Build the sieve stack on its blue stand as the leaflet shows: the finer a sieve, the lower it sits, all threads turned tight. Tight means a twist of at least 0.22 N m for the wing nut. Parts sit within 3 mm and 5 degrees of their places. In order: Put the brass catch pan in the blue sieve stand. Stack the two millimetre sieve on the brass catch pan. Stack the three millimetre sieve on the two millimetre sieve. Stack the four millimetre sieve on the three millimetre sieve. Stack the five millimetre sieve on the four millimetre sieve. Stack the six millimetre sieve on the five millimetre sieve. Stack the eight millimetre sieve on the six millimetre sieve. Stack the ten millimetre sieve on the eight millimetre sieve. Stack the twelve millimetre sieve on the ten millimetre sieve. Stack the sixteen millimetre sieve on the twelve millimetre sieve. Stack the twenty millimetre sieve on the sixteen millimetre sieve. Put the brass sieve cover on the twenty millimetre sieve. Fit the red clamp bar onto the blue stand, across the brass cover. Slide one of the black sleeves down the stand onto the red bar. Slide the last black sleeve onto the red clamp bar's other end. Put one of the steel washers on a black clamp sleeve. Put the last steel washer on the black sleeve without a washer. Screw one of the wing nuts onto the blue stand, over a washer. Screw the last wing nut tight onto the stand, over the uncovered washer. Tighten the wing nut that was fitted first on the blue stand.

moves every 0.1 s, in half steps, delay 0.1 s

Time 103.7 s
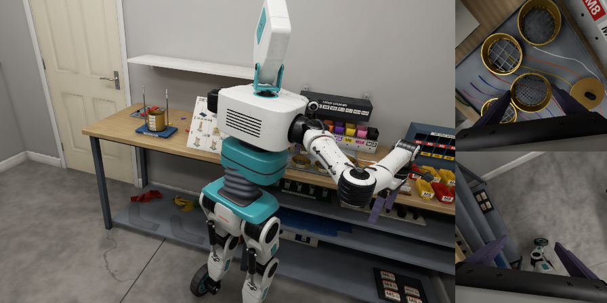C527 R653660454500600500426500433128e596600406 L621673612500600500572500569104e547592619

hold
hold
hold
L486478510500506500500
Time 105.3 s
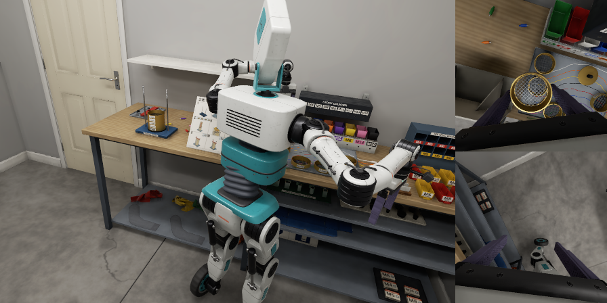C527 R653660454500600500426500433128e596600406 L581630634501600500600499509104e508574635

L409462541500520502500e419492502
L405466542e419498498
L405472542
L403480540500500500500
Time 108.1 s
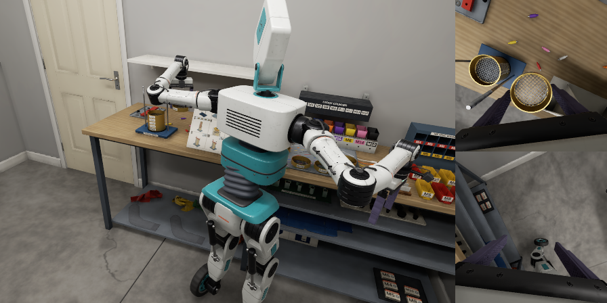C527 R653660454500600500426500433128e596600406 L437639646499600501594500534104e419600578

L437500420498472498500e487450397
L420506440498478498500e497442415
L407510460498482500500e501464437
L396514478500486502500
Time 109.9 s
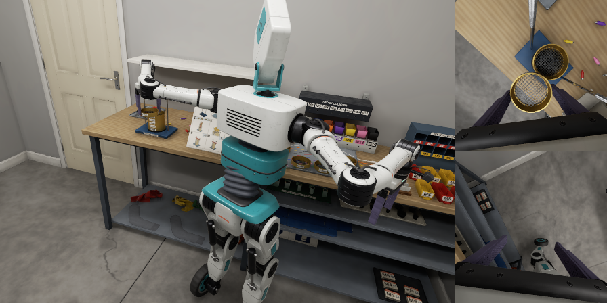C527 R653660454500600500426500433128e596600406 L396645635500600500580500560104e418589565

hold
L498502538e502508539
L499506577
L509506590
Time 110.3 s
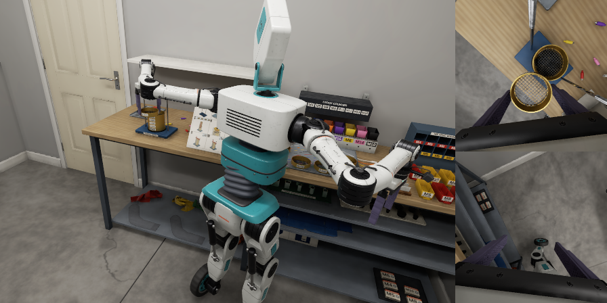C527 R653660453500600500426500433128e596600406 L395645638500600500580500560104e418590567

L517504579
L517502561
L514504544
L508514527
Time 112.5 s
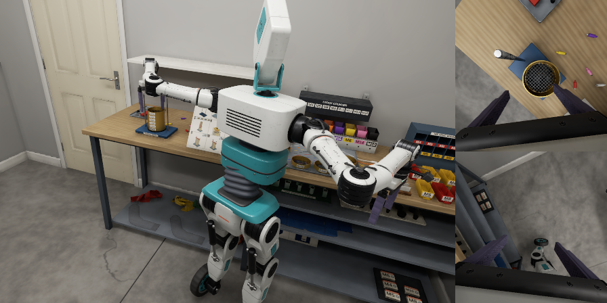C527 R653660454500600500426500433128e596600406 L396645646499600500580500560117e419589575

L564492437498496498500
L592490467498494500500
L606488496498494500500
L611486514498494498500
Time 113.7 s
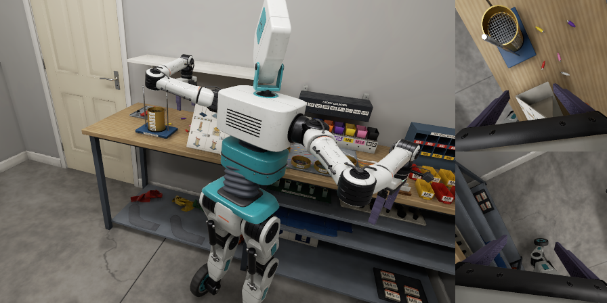C527 R653660454500600500426500433128e596600406 L451637646500600500553500585117e421581578

L609492486
L608494480500504500500
L609494476500506500500
L607494473500506498500
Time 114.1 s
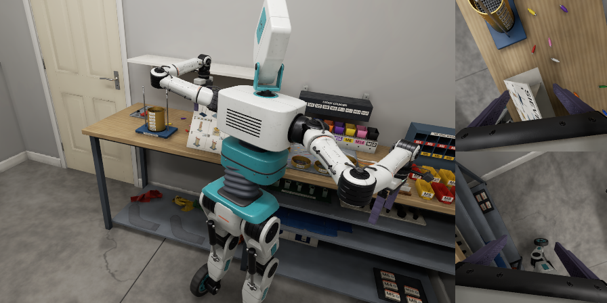C527 R653660454500600500426500433128e596600406 L475635643499600500549500587117e424582590

L607494471500506498500
L606494469500506498500
L606496469498504498500
L595496472498504498500e579558593
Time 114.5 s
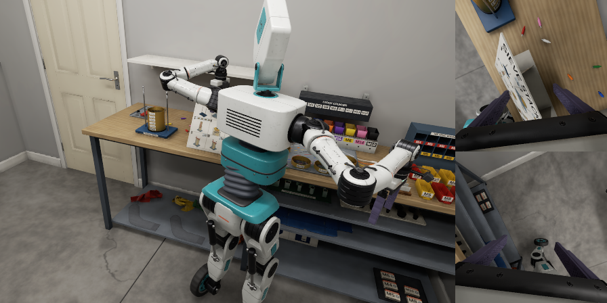C527 R653660454500600500426500433128e596600406 L498633637499600501553500585117e433590608

Re500498498 L587496474e578534572
Re500498498 L587494472500504500500e580508562
Re502500500 L596494468500506500500e588492560
Re500504500 L604494467500506500500e595480553
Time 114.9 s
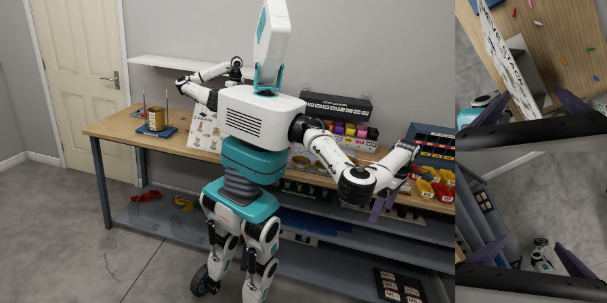C527 R653660454500600500426500433128e596600406 L521632630499600500556500583117e457597629

L606492465498506498500e597468543
L604490465498508498500e596456532
L604488465500510498500e596444522
L604486465500512498500e593436512
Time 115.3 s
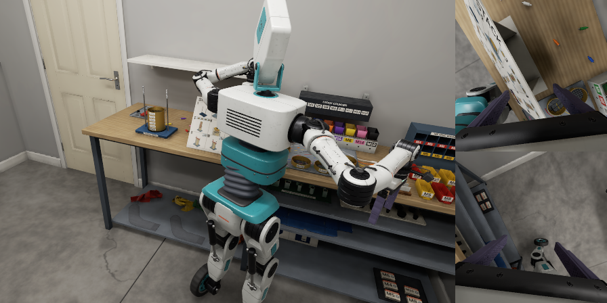C527 R653660454500600500426500433128e596600406 L541630623499600500559501580117e473591636

L600484464498514498500e589440503
L588482467498516498500e580448496
L567480473500518498500e560460493
L541484482501514496500e537478493
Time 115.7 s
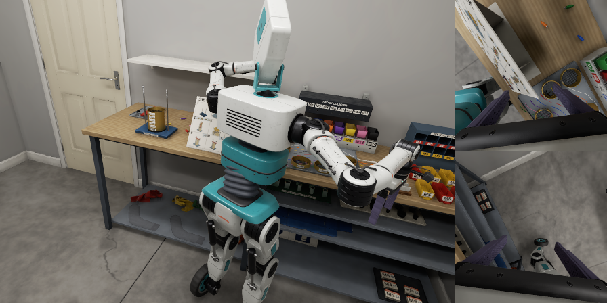C527 R653660454500600500426500433128e596600406 L562627616499600500567501574117e493578637

L518492490
L504498499
hold
hold
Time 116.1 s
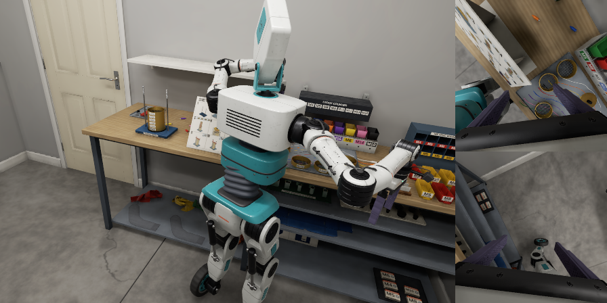C527 R653660454500600500426500433128e596600406 L567625613500600500572500570117e498575636

B500500496
B500500482
B500500464
R500500498 L502500498 B500500453
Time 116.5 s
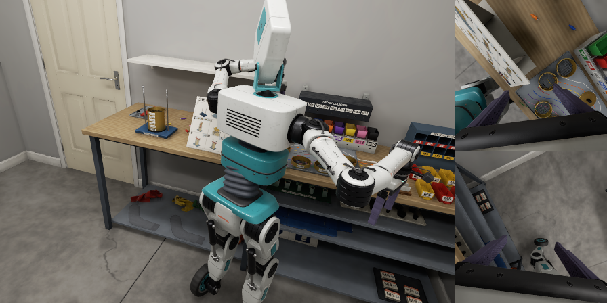C527 R652660451500600500425500434128e593600405 L570625613500600500573499568117e501575637

B500500453
R498500498 B500500464
R498500500 B500500482
R500500504 L498500502
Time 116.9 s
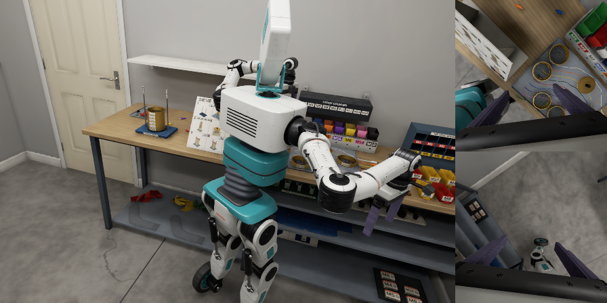C527 R642660435500600500416500445128e577600398 L583625607500600500582500558117e519575640

hold
hold
R500500498
hold
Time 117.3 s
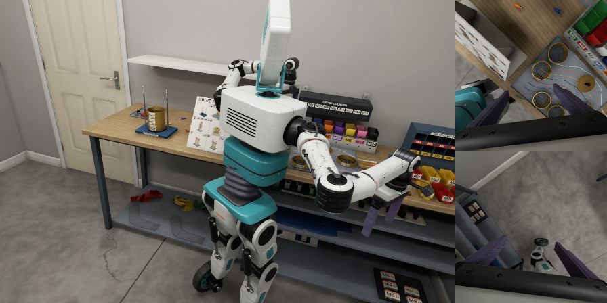C527 R642660436500600500416500445128e578600398 L583625607500600500582500558117e518575640

hold
hold
L516514492
L534530482
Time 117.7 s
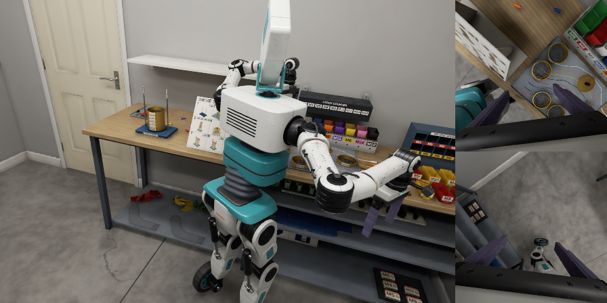C527 R642660435500600500416500445128e578600398 L584626606501600500582499558117e519576640

L554546469500498500500
L568558461500496500500
L576564457
L577564455
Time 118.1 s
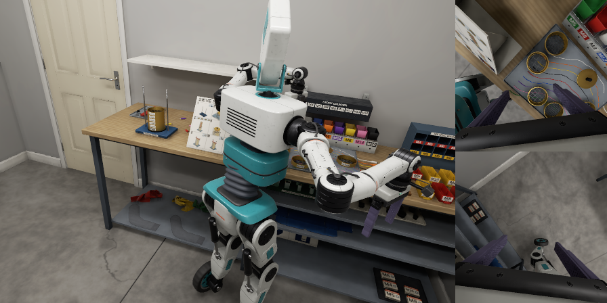C527 R642660435500600500416500445128e578600398 L596636600500600500581500559117e529578638

L579562455500498498500
L581562455
L581562455500498498500
L582564457500498498500
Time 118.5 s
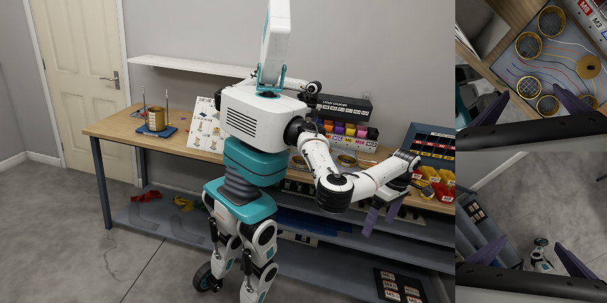C527 R642660435500600500416500445128e578600398 L613650590500600500580500560117e547584630

L582564457500498498500
L580564457500498498500
L578564459500498498500
L574560461
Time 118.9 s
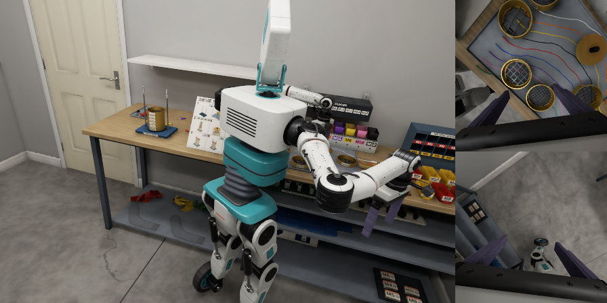C527 R642660435500600500416500445128e578600398 L632665579499600500579501562117e566594613

L562548469
L544534477
L522520490
L508506498
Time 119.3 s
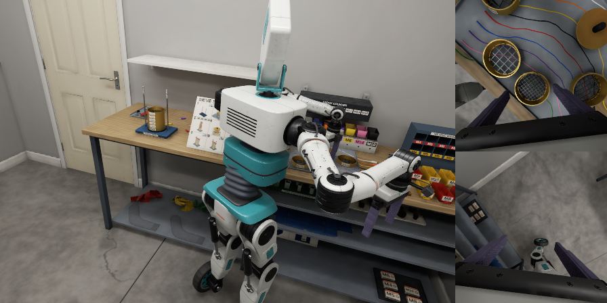C527 R642660435500600500416500445128e578600398 L642673574499600500579500562117e573599602

hold
hold
hold
L500516500500498500500
L500532500
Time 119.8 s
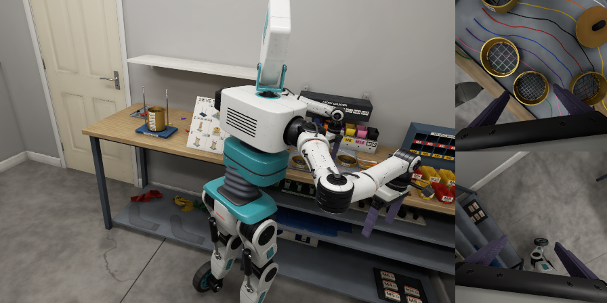C527 R642660435500600500416500445128e578600398 L642674574500600500579500562117e573600602

L500538498
L500534500
L500522500
L500508500
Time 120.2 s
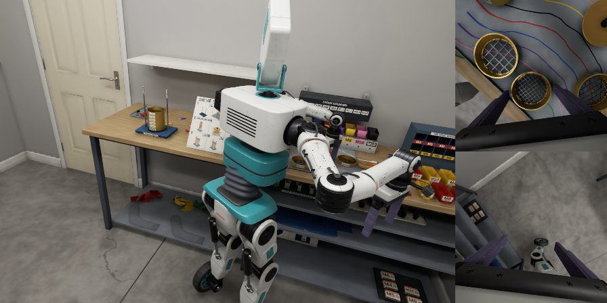C527 R642660435500600500416500445128e578600398 L642681574500600500578500562117e573603601

hold
L500500500500500500476
hold
hold
hold
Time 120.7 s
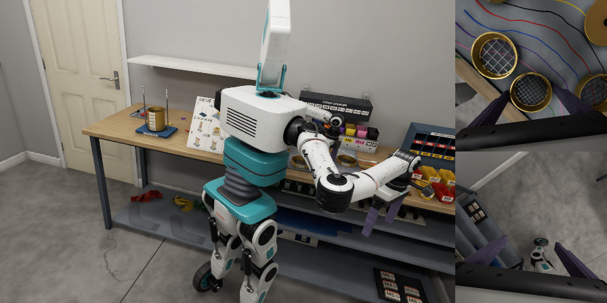C527 R642660435500600500416500445128e578600398 L642682574500600500578500562117e573603601

hold
hold
L500496500
L500480500
L498460502
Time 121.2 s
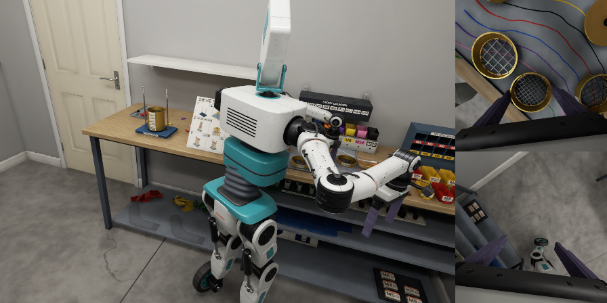C527 R642660435500600500416500445128e578600398 L642681574500600500578500562105e573603601

L492440508
L480428516
L458432532
L439444547
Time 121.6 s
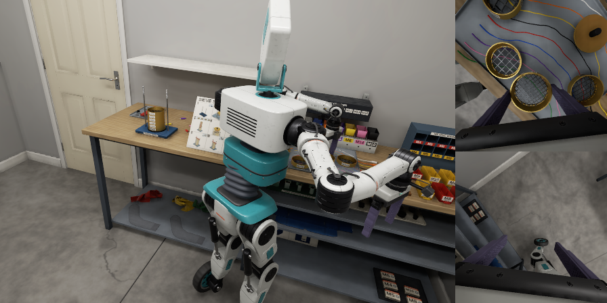C527 R642660435500600500416500445128e578600398 L637666578500600501578499562105e569595609

L427456557
L423464559e431472575
L423472561e429474567
L423476561
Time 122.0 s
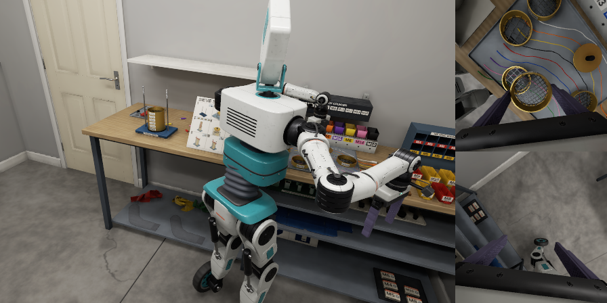C527 R642660435500600500416500445128e578600398 L623659589501600500578499562105e558590622

L423480561
L429482559
L443488547
L458492532
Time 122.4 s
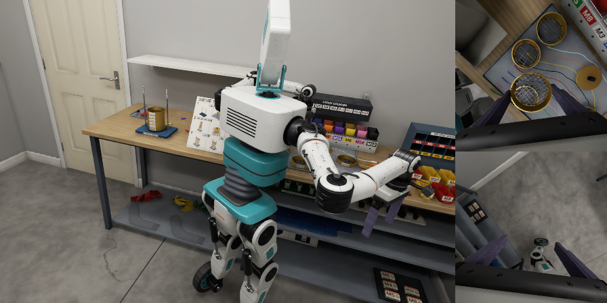C527 R642660435500600500416500445128e578600398 L606654602501600500578499562105e538587635

L478496516
hold
hold
hold
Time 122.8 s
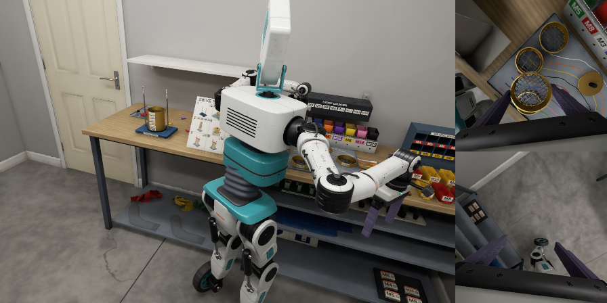C527 R642660435500600500416500445128e578600398 L603654604500600500578500562105e536587637

B500500501
B500500511
L500498500 B500500528
R500500502 L498498502 B500500542
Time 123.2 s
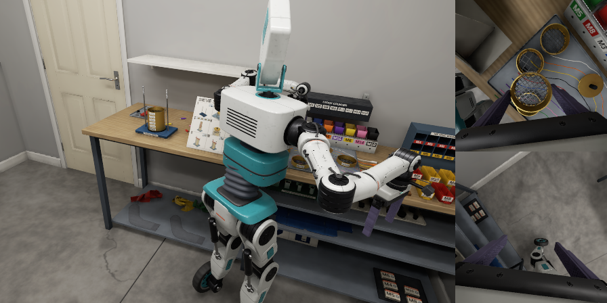C527 R644660438500600500418500443128e579600398 L601654606500600500577500564105e534587637

B500500545
R500500502 B500500537
B500500519
R500500498
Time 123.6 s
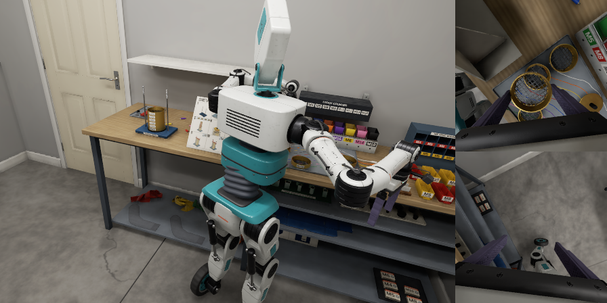C527 R652660452500600500425500434128e593600405 L589654614500600500569500573105e519587636

R501500496 L502500498
hold
hold
hold
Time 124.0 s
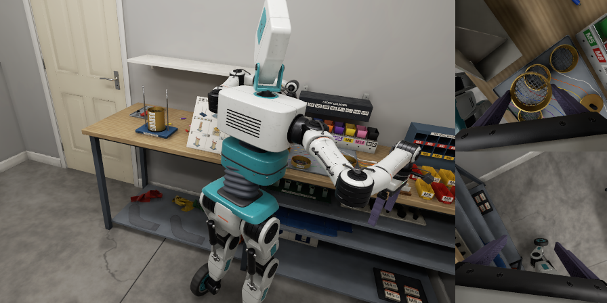C527 R652660451500600500425500434128e594600405 L590654613500600500569500573105e518587636

L500474500500506500500
L502444502500512500500
L499410504500520500500
L493390507500526500500
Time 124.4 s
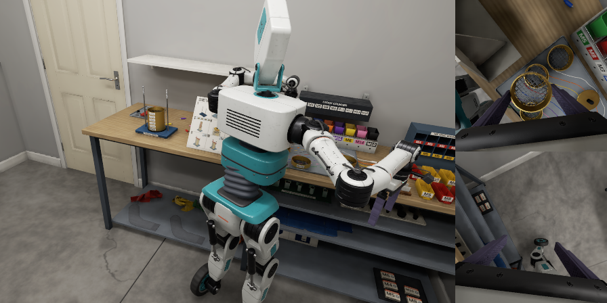C527 R652660451500600500425500434128e594600405 L590643614500600500575500566105e518582635

L482380516500532500500
L469382522500534502500e475440489
L456396529500536502500e455428486
L443412537500536500500e435430486
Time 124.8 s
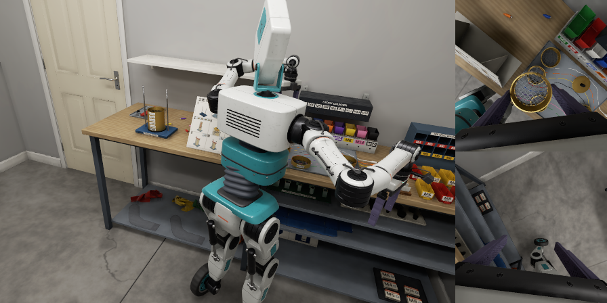C527 R652660451500600500425500434128e594600405 L585620618500600500588500548105e515573634

L426432545500532500500e420452492
L408450553500526500500e408470494
L391474560500518502500e397492499
L381492565500514502500e390508496
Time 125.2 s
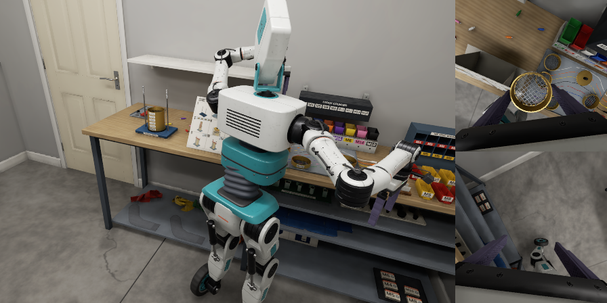C527 R652660451500600500425500434128e594600405 L567607628501600500596499528105e498562632

L378510569500512502500e390526496
L378524567502510502500e396544494
L381536565502510502500e402554491
L381542563500508502500e409560486
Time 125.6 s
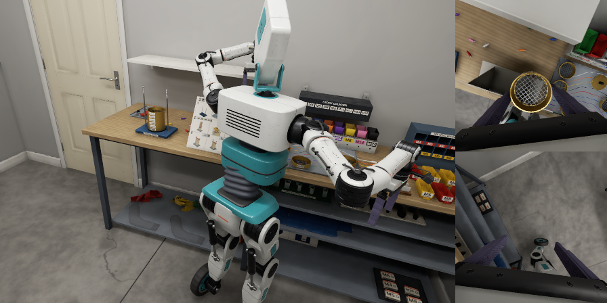C527 R652660451500600500425500434128e594600405 L541610642500600500598499519105e474568631

L383548563500508502500e416564481
L383554561502508502500e423562474
L383554559502508502500
L384552557502508502500
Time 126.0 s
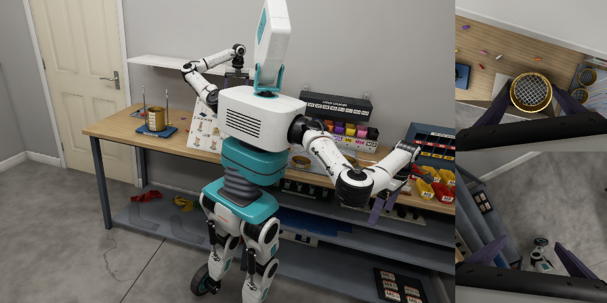C527 R652660451500600500425500434128e594601405 L512622657501600500599499512105e451585624

L380552557502508502500
L378552553502510502500
L375552546502510502500
L372548540502510502500
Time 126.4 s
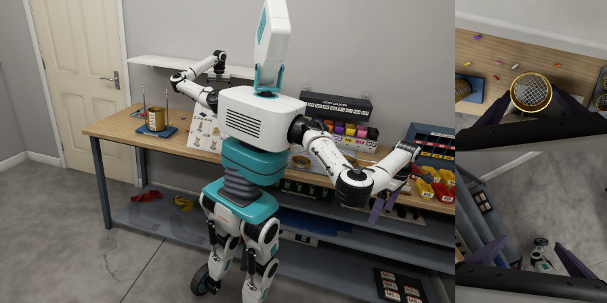C527 R652660451500600500425500434128e594601405 L489632667501600500600499505105e442594618

L369546531502504502500
L367542517502494502500
L370532491500480502500
L378520462500470502500e457522430
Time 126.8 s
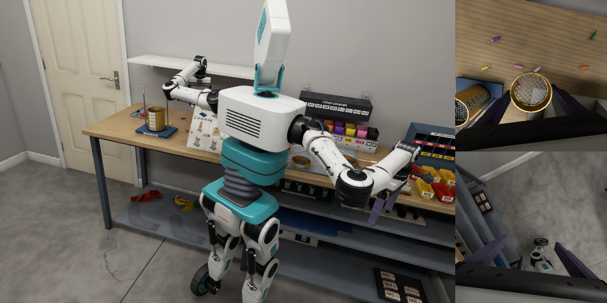C527 R652660452500600500425500434128e594601405 L458643671501600499600499508105e432604606

L403498425502464502500e449510409
L427480396502462502500e449496395
L438472387500462502500e454476385
L439474393498462500500e464454386
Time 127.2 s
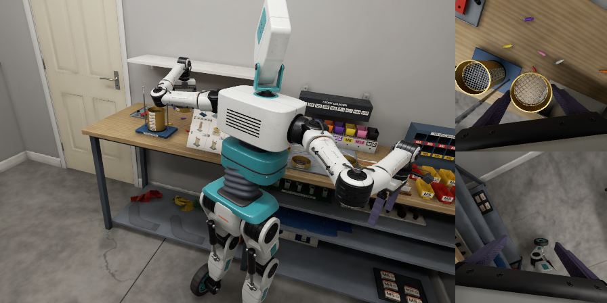C527 R652660451500600500425500434128e594600405 L441642654500600501595500531105e424605590

L431480408498466500500e476448392
L421486423498468500500e489442398
L399494442498470500500e498438419
L376502464500472500500e502460452
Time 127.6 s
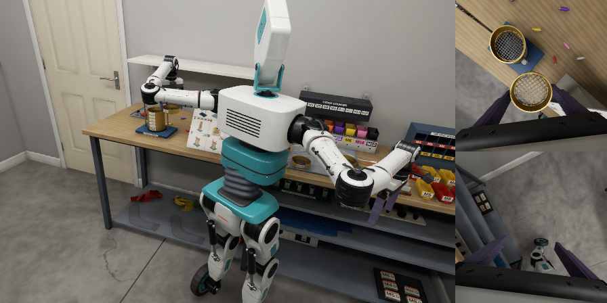C527 R652660451500600500425500434128e594600405 L425638635500600500584500554105e418595566

L368510491500472500500
L377514518500472502500
L420514558499482504500
L464512590499492504500e510480596
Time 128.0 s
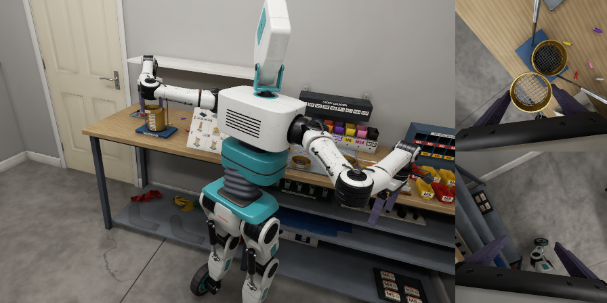C527 R652660451500600500425500434128e594601405 L397640637501600500571499571105e419588567

L498508595e516480593
L515506583e516496577
L520504565e515504558
L516506548
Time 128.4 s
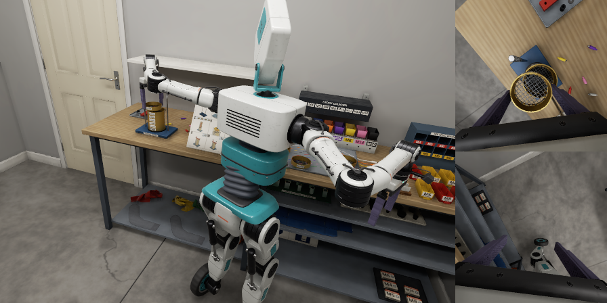C527 R652660451500600500425500434128e594600405 L398641654500600500570500572105e422586584

L510516530
L506524515
L503524504
L502520502
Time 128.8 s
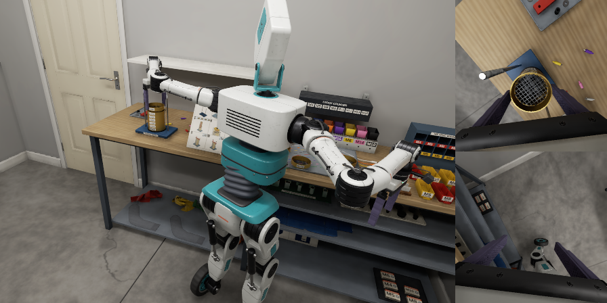C527 R652660451500600500425500434128e594600405 L399646658500600500570500571105e423587588

L500512500
hold
hold
L500504500500500500512
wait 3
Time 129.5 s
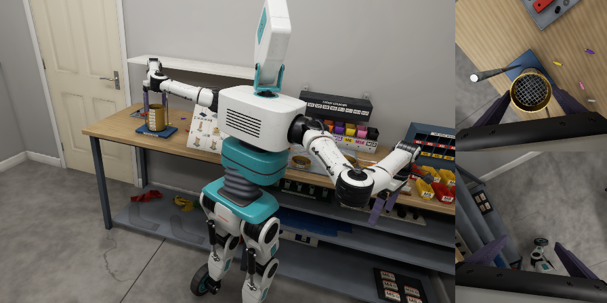C527 R652660451500600500425500434128e594600405 L399647658500600500570500572105e423588588

hold
hold
L500494500
L500478500
